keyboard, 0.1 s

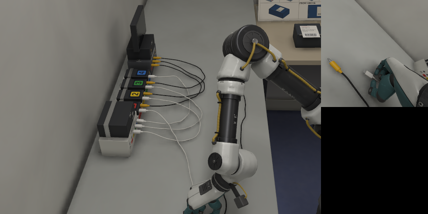R 41 967 701, 0 100 -1, -100 0 -7, 8, tips 18 31 107, 18 64 108, 6 44 74, -10 40 66, -22 39 60. Base. Camera 1815, -5 62 79, 100 8 0

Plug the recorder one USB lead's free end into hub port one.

> x1
